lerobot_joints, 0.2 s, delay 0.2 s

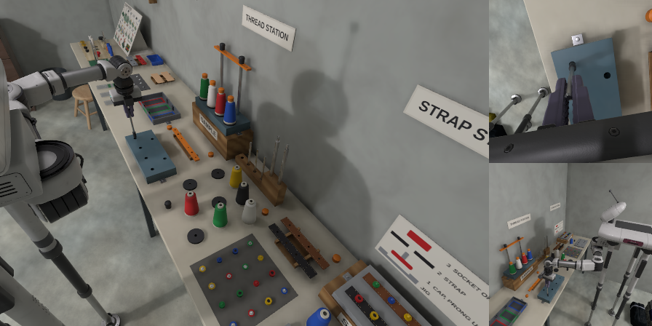R joints -105 102 92 90 88 85 -75, 520 517 171, 0 17 -98, 100 -1 0, 7. Torso joints 663. Base. Camera 345 -571 830, 45 60 -67, 84 -54 8
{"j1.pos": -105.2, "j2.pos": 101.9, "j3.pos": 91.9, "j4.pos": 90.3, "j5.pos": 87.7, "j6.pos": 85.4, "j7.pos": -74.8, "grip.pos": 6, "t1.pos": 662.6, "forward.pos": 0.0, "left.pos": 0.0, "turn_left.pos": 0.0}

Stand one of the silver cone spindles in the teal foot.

{"j1.pos": -105.3, "j2.pos": 100.7, "j3.pos": 92.0, "j4.pos": 90.6, "j5.pos": 89.1, "j6.pos": 85.3, "j7.pos": -75.1, "grip.pos": 0, "t1.pos": 662.2, "forward.pos": -0.1, "left.pos": 0.0, "turn_left.pos": 0.0}
